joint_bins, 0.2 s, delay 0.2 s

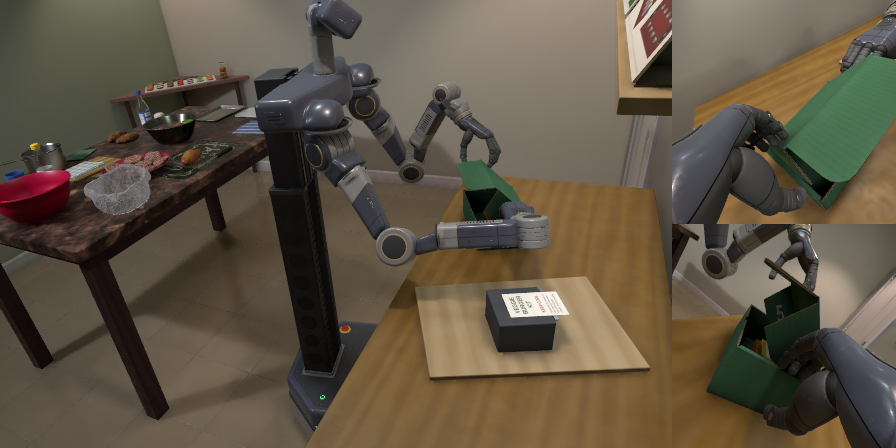R joints 33 51 -42 54 101 -98 -85, 518 -133 80, -8 53 -85, -6 84 53, 46, tips 15 16 125, 21 78 126, 4 77 123, -13 78 122, -27 80 109. L joints 22 35 -23 119 38 -107 19, 444 108 176, -4 -31 -95, -96 27 -5, 60, tips 15 -10 124, 21 -86 126, 4 -84 125, -12 -85 121, -27 -87 109. Torso joints 600. Base. Camera 418 -1291 752, -27 83 -48, 96 24 -11

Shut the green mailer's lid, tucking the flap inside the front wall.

128 128 128 128 128 128 127 115 128 128 128 128 128 128 128 128 128 128 128 128 128 128 128 141 166 86 111 157 126 167 156 128 128 128 128 128 128 128 128 128 128 128 128 128 128 128 129 128 128 128
